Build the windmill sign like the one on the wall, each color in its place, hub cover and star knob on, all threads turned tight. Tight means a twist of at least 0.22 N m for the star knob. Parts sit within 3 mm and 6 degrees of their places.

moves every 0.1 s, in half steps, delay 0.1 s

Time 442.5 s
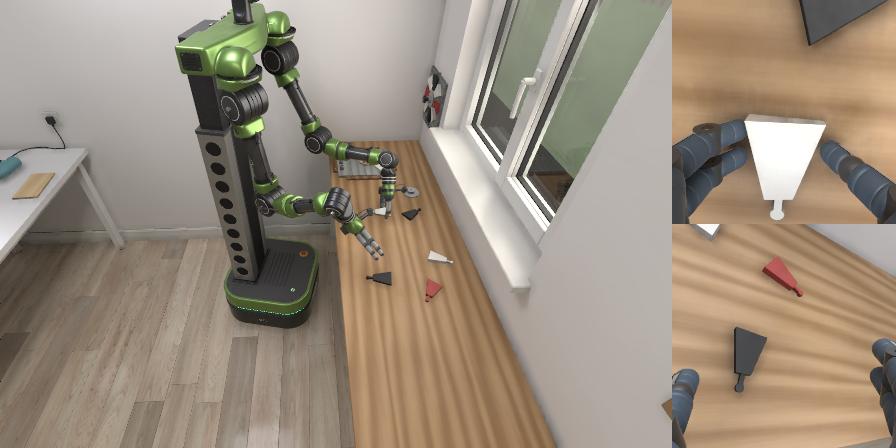C542 R536734474561571465513447416126t500425646i512574647m488574647e442721526 L562768567500600502503502400053t500536645i512465647m488465647e485712625

Li500505500m500505500
Lt500495500i500505500m500505500
Lt500500501i500501500m500505500
Lm500505500
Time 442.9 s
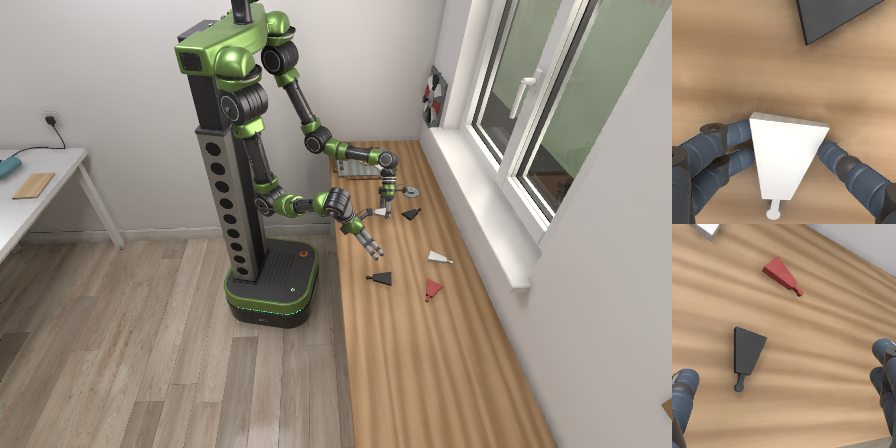C542 R536734474561571465513447416126t500425646i512574647m488574647e442721526 L562768566500600501503501400047t500534645i512469647m488471647e485712625

Lm500505500
Lm500502500
Lt500496499i500504499m500502499
Lt500492499i500506499m500503499
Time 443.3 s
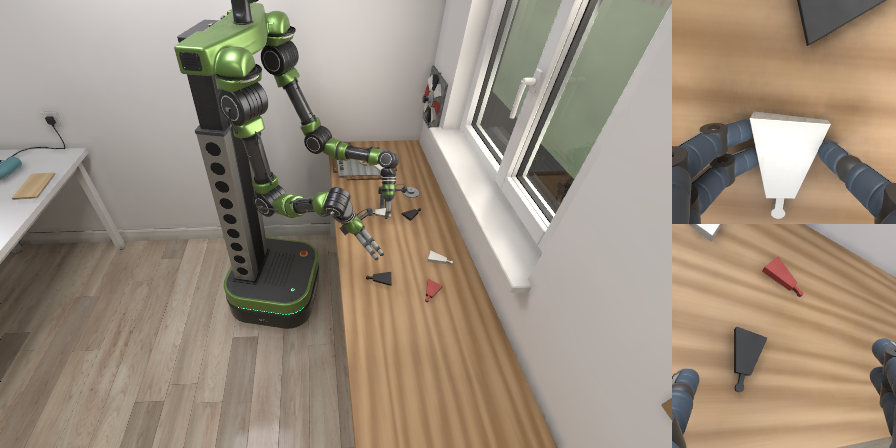C542 R536734474561571465513447416126t500425646i512574647m488574647e442721526 L562768567500600501503501400046t500535646i512469647m488475647e485712625

Lt500489498i500507499m500505499
Lt500490498i500506499
Lt500490498i500507499m500505499
L497502505
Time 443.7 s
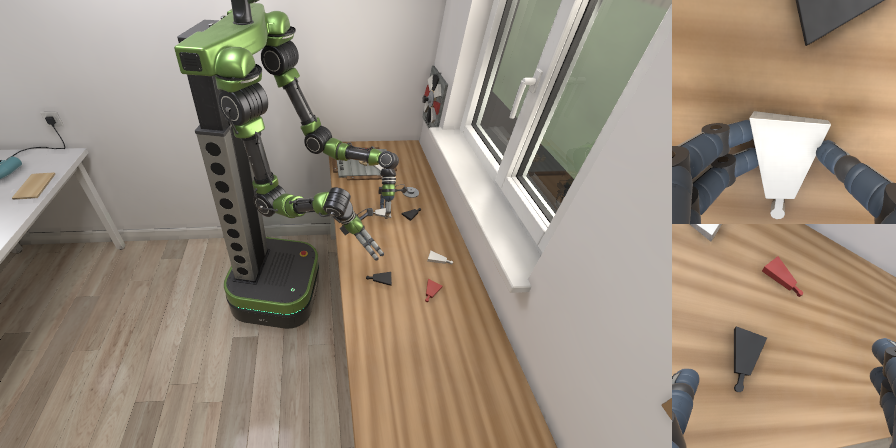C542 R536734474561571465513447416126t500425646i512574647m488574647e442721526 L562769566500600501503501400043t500533645i512471647m488475646e485712625

L497498505
L497490505
L497478505502500499500
L497448511500498494500
L497420524498496488500
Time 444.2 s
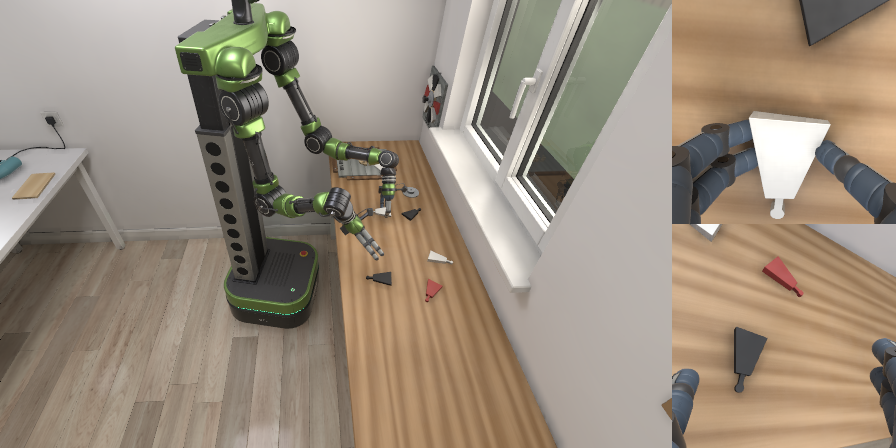C542 R536734474561571465513447416126t500425646i512574647m488574647e442721526 L562767567500600502503502400043t500533645i512470647m488475647e485712625

L497402556493490471500
L495398590490482455500
L494422630482476438500
L492448658479470427500
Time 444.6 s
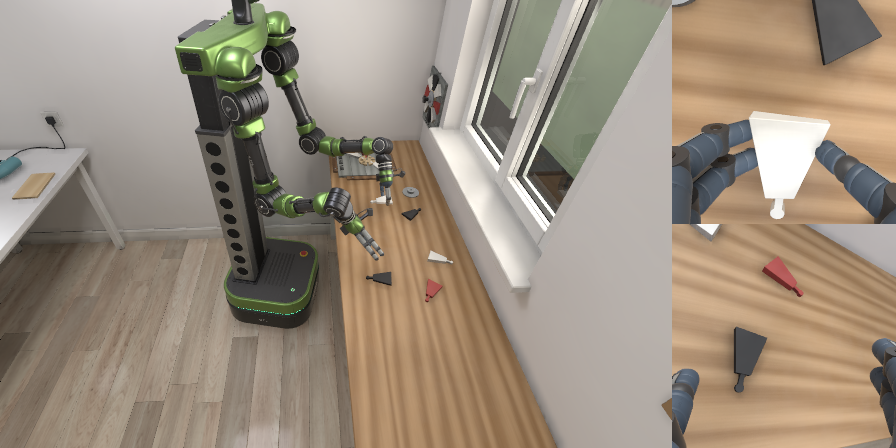C542 R536734474561571465513447416126t500425646i512574647m488574647e442721526 L562753575515599499509497400043t500533645i512470647m488475647e478716630

L491476675473470423500
L492490683471468423500
L493496687471468436500
L494498689471468450500
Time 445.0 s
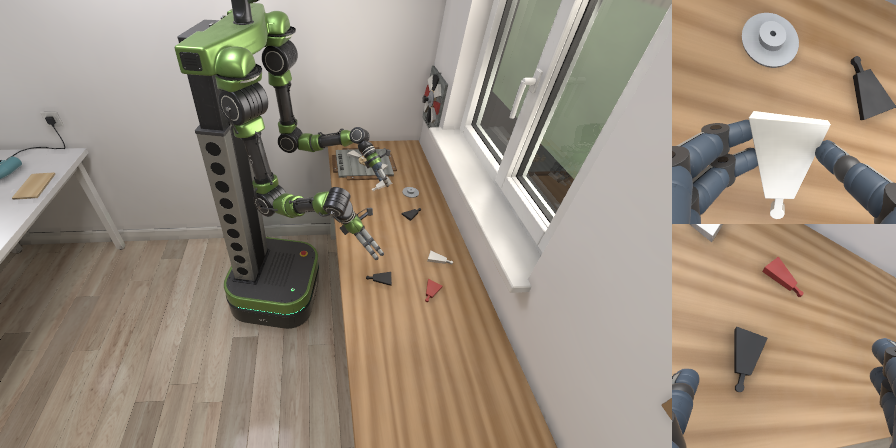C542 R536734474561571465513447416126t500425646i512574647m488574647e442721526 L562749600552585490519477404043t500532645i512470647m488475647e451722644

L497500688474468471500
L499500687475468489500
L503500684480468509500
L504498683483470526500
